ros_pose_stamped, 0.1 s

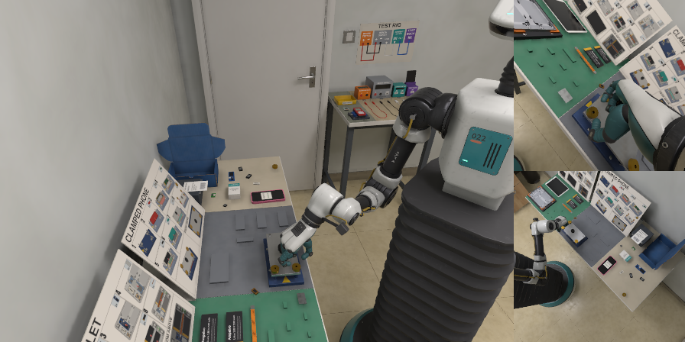R 403 -306 75, 1 0 -100, 95 -31 1, 23, tips 17 20 107, 17 74 108, 6 44 74, -10 40 66, -21 39 59. Base. Camera 926 110 839, -57 -62 -54, -72 70 -4
pose: {position: {x: 0.4035, y: -0.3062, z: 0.0754}, orientation: {x: 0.808, y: 0.589, z: 0.005, w: 0.004}}
gripper: {position: 0.0234}
thumb: {thumb_x: 0.0166, thumb_y: 0.0203, thumb_z: 0.1068}
index: {index_x: 0.0168, index_y: 0.0736, index_z: 0.1078}
middle: {middle_x: 0.0060, middle_y: 0.0439, middle_z: 0.0737}
ring: {ring_x: -0.0097, ring_y: 0.0400, ring_z: 0.0657}
little: {little_x: -0.0215, little_y: 0.0387, little_z: 0.0593}
base: {forward: 0.0000, left: 0.0000, turn_left: 0.000}

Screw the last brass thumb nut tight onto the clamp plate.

pose: {position: {x: 0.3922, y: -0.3363, z: 0.1026}, orientation: {x: 0.837, y: 0.545, z: 0.044, w: 0.037}}
thumb: {thumb_x: 0.0166, thumb_y: 0.0201, thumb_z: 0.1067}
index: {index_x: 0.0168, index_y: 0.0737, index_z: 0.1078}
middle: {middle_x: 0.0060, middle_y: 0.0438, middle_z: 0.0735}
little: {little_x: -0.0213, little_y: 0.0387, little_z: 0.0595}
